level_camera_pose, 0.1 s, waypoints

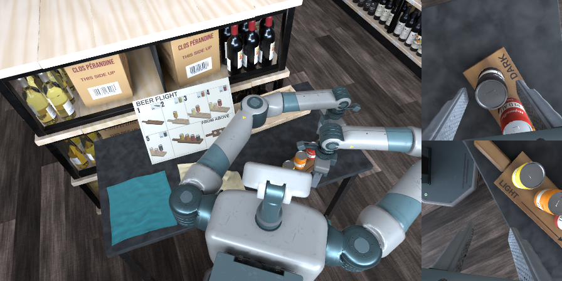R 335 1062 605, 0 100 0, 31 0 95, 58. L 436 1125 833, 0 100 0, 23 0 -97, 81. Base. Camera 1205, -5 80 60, 100 7 0
R584766401500600500531500595058 L609781458500600500523500403081 B500500500

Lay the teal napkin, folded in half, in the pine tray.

R584765401500600500531500595058 L606773458500600500524500403058
